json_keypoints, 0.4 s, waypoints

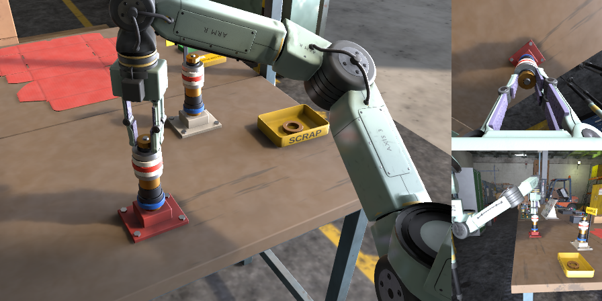R 744 38 207, 0 0 -100, -88 -47 0, 31. Camera 214 524 687, 47 -66 -58, -80 -60 2
{"arm": {"points": [744.5, 38.0, 327.1, 767.2, 50.2, 207.1, 721.7, 26.2, 207.1]}}

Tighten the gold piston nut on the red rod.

{"arm": {"points": [744.7, 37.8, 327.0, 763.6, 28.8, 207.0, 726.2, 47.2, 207.0]}}
